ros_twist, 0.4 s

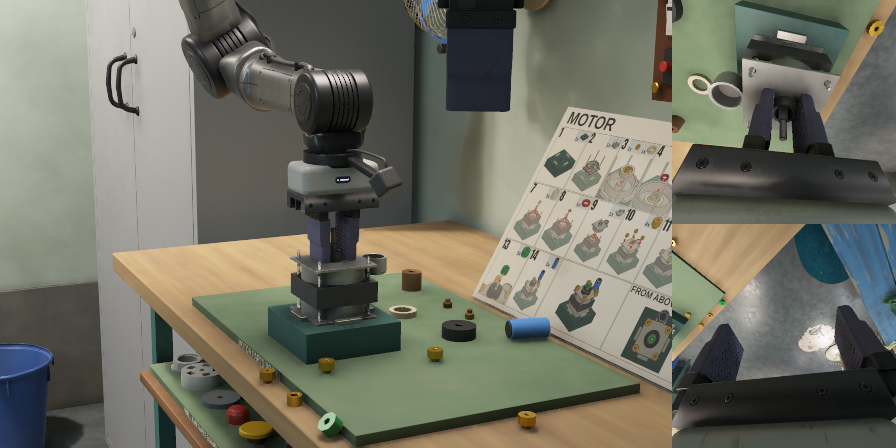R 419 -300 361, 0 0 -100, 0 -100 0, 94. L 271 196 127, 0 0 -100, -86 -51 0, 22. Base. Camera 400 -1014 418, -10 97 -21, 99 10 0

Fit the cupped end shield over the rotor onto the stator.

right_twist: {linear: {x: 0.000, y: 0.000, z: 0.000}, angular: {x: 0.00, y: 0.00, z: 0.00}}
right_gripper: {position: 0.094}
left_twist: {linear: {x: 0.000, y: 0.000, z: -0.004}, angular: {x: 0.00, y: 0.00, z: 0.00}}
left_gripper: {position: 0.037}
cmd_vel: {linear: {x: 0.000, y: 0.000}, angular: {z: 0.000}}
